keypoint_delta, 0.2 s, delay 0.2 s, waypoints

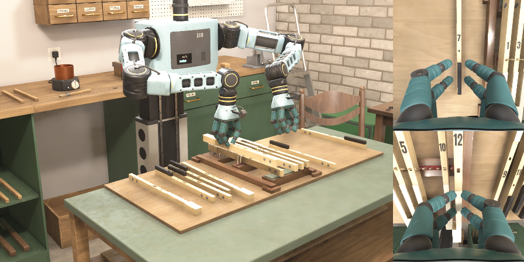R 94 542 1678, -2 100 -2, -78 -3 -62, 5, tips 19 -10 130, 19 11 131, -19 11 130, -19 -11 130. L 329 546 1821, 16 94 -30, -79 -6 -62, 22, tips 19 19 131, 19 -19 131, -19 -19 132, -19 19 131. Base. Camera 652, -1 29 96, 100 2 0

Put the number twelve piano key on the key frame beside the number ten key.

R499503500497500496505500502t500523487i500463473m500464475r500536475 L500500500497500497504501503t500500501i500500500m500500500r500500500 B500499500
